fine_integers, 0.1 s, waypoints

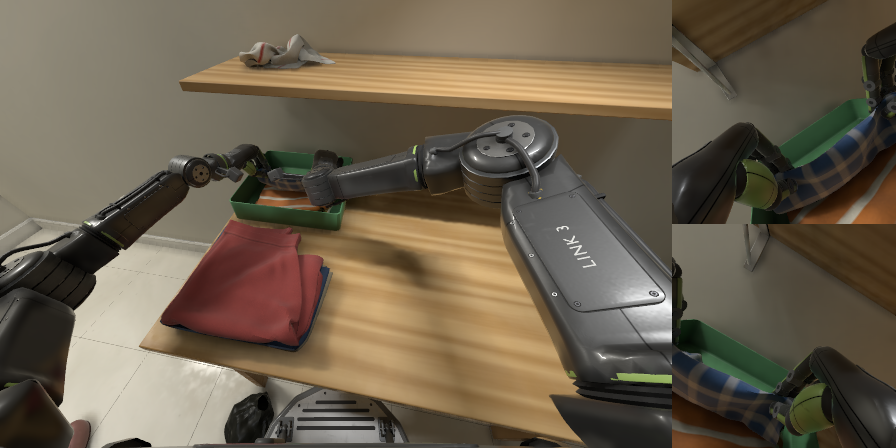R 667 46 101, 55 8 -83, 83 -14 54, 0, tips 17 35 124, 22 50 125, 4 50 125, -13 47 122, -28 49 109. L 695 212 98, 44 -34 -83, -79 30 -54, 0, tips 15 -35 125, 21 -50 125, 4 -51 125, -12 -47 122, -28 -49 109. Base. Head 0 46. Camera 104 2 478, 69 0 -72, 0 -100 0
66691,4580,10095,20455,18162,6933,0,1654,3492,12442,2204,4960,12547,447,4971,12479,-1303,4731,12194,-2787,4890,10937,69520,21188,9770,-15540,23733,-8176,1,1454,-3517,12481,2099,-4981,12548,352,-5055,12477,-1249,-4720,12196,-2764,-4888,10944,0,0,0,-12,8001

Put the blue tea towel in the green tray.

66052,4538,9873,20660,18297,6754,0,1857,6369,11183,1844,3168,11681,495,4311,12092,-1298,4708,12183,-2780,4887,10938,69337,21135,9556,-15475,23661,-8301,0,1861,-6561,11134,1909,-3216,11721,433,-4407,12144,-1245,-4700,12186,-2757,-4885,10945,26,68,-2,-12,8006
